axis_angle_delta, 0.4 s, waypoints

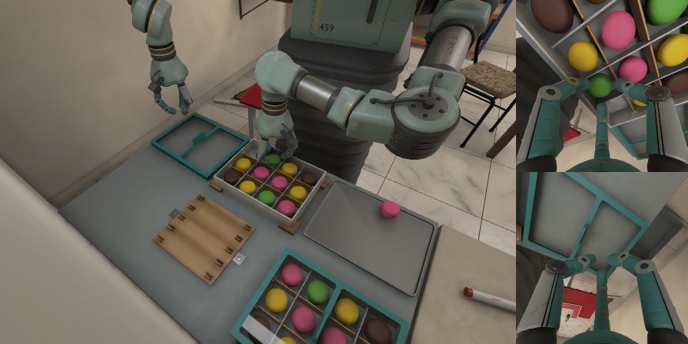R 318 -386 119, 0 0 -100, -23 -97 0, 21, tips 0 -19 147, 16 9 146, -16 9 147. L 325 -97 48, 0 0 -100, 98 -20 0, 43, tips 0 30 146, 26 -14 147, -25 -14 147. Base. Camera 801 77 553, -60 -28 -75, -40 92 -2

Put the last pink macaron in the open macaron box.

right position: 0.0 0.0 0.0; gripper: 2.2; thumb: 0.0 0.0 0.0; index: 0.0 0.0 0.0; middle: 0.0 0.0 0.0
left position: 0.7 5.9 3.1; rotation: -0.95 -0.14 -0.27 0.1; gripper: 4.8; thumb: 0.0 0.2 0.0; index: 0.1 -0.1 0.0; middle: -0.3 -0.2 0.0
base: 0.0 0.0 0.0
